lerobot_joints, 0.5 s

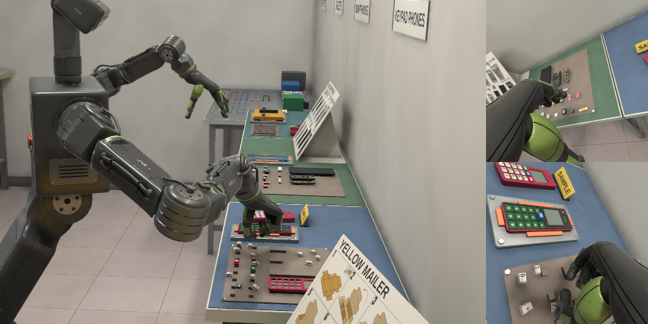R joints 52 59 -63 121 51 -64 37, 447 -190 921, -3 0 -100, 91 41 -3, 5, tips 18 33 106, 18 62 108, 6 44 74, -10 40 66, -21 39 59. L joints 86 71 -58 120 75 -90 45, 447 305 1145, 0 0 -100, -100 0 0, 96, tips 15 12 123, 21 -106 124, 4 -106 125, -13 -107 122, -28 -104 102. Torso joints 454. Base. Camera -83 -1639 1505, 31 92 -24, 95 -31 3
{"right_j1.pos": 51.6, "right_j2.pos": 58.8, "right_j3.pos": -63.1, "right_j4.pos": 120.7, "right_j5.pos": 50.6, "right_j6.pos": -63.6, "right_j7.pos": 37.0, "right_grip.pos": 5, "right_thumb_x.pos": 17.6, "right_thumb_y.pos": 32.7, "right_thumb_z.pos": 106.4, "right_index_x.pos": 18.2, "right_index_y.pos": 61.6, "right_index_z.pos": 108.0, "right_middle_x.pos": 5.8, "right_middle_y.pos": 43.6, "right_middle_z.pos": 74.3, "right_ring_x.pos": -10.0, "right_ring_y.pos": 40.2, "right_ring_z.pos": 66.1, "right_little_x.pos": -21.5, "right_little_y.pos": 39.2, "right_little_z.pos": 59.4, "left_j1.pos": 85.7, "left_j2.pos": 70.8, "left_j3.pos": -58.0, "left_j4.pos": 119.6, "left_j5.pos": 75.3, "left_j6.pos": -89.6, "left_j7.pos": 45.1, "left_grip.pos": 100, "left_thumb_x.pos": 15.0, "left_thumb_y.pos": 12.0, "left_thumb_z.pos": 123.1, "left_index_x.pos": 21.1, "left_index_y.pos": -105.6, "left_index_z.pos": 124.2, "left_middle_x.pos": 4.0, "left_middle_y.pos": -106.2, "left_middle_z.pos": 125.3, "left_ring_x.pos": -12.6, "left_ring_y.pos": -106.9, "left_ring_z.pos": 121.5, "left_little_x.pos": -28.2, "left_little_y.pos": -104.4, "left_little_z.pos": 102.2, "t1.pos": 454.1, "forward.pos": 0.0, "left.pos": 0.0, "turn_left.pos": 0.0}

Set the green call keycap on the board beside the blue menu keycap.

{"right_j1.pos": 40.9, "right_j2.pos": 74.1, "right_j3.pos": -58.9, "right_j4.pos": 132.9, "right_j5.pos": 34.9, "right_j6.pos": -72.7, "right_j7.pos": 72.4, "right_grip.pos": 5, "right_thumb_x.pos": 17.6, "right_thumb_y.pos": 32.6, "right_thumb_z.pos": 106.4, "right_index_x.pos": 18.1, "right_index_y.pos": 61.6, "right_index_z.pos": 108.1, "right_middle_x.pos": 5.7, "right_middle_y.pos": 43.7, "right_middle_z.pos": 74.5, "right_ring_x.pos": -10.0, "right_ring_y.pos": 40.3, "right_ring_z.pos": 66.3, "right_little_x.pos": -21.0, "right_little_y.pos": 39.4, "right_little_z.pos": 59.0, "left_j1.pos": 85.7, "left_j2.pos": 70.7, "left_j3.pos": -58.1, "left_j4.pos": 119.4, "left_j5.pos": 75.2, "left_j6.pos": -89.6, "left_j7.pos": 45.0, "left_grip.pos": 100, "left_thumb_x.pos": 15.0, "left_thumb_y.pos": 11.9, "left_thumb_z.pos": 123.1, "left_index_x.pos": 21.1, "left_index_y.pos": -105.6, "left_index_z.pos": 124.2, "left_middle_x.pos": 4.0, "left_middle_y.pos": -106.2, "left_middle_z.pos": 125.3, "left_ring_x.pos": -12.6, "left_ring_y.pos": -106.9, "left_ring_z.pos": 121.5, "left_little_x.pos": -28.2, "left_little_y.pos": -104.3, "left_little_z.pos": 102.2, "t1.pos": 454.1, "forward.pos": 0.0, "left.pos": 0.1, "turn_left.pos": 0.0}
